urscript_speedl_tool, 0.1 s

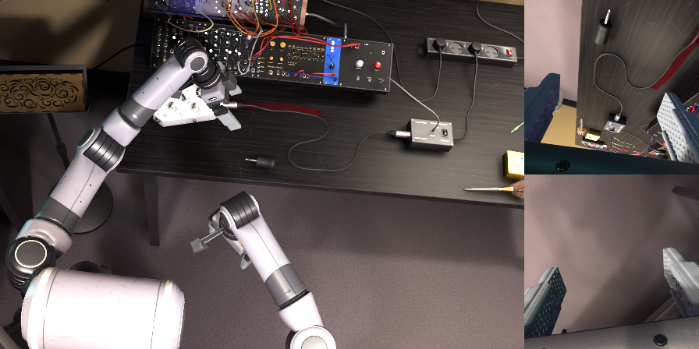R 100 1386 462, 0 100 0, -67 0 74, 94. L 100 1380 808, 52 85 -9, 0 11 99, 94. Camera 2347, 11 90 41, 99 -12 0

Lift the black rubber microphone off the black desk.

speedl(in_tool([0.000, 0.000, 0.000, 0.00, 0.00, 0.00]), a=5) # right
rq_move(0) # right
speedl(in_tool([-0.128, -0.068, 0.033, -0.01, 0.15, 0.33]), a=5) # left
rq_move(0) # left
